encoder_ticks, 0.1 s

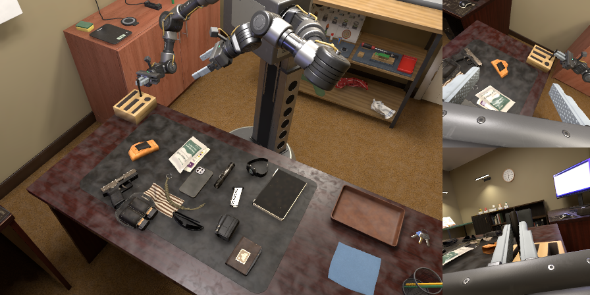R joints 37 43 -102 73 70 22 -107, 564 -259 879, 73 61 31, 64 -77 1, 11. L joints 110 57 -80 141 -61 -9 -46, 479 174 1187, 57 -55 -62, -71 -70 -3, 110. Torso joints 752. Base. Camera 1009 1060 1890, -39 -55 -74, -82 57 1
2470,2535,892,2876,2849,2303,834,11,3298,2692,1142,3649,1358,1950,1521,110,752,0,0,2048

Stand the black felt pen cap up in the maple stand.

2470,2535,892,2877,2849,2302,834,24,3298,2692,1142,3649,1358,1950,1521,110,752,0,0,2048
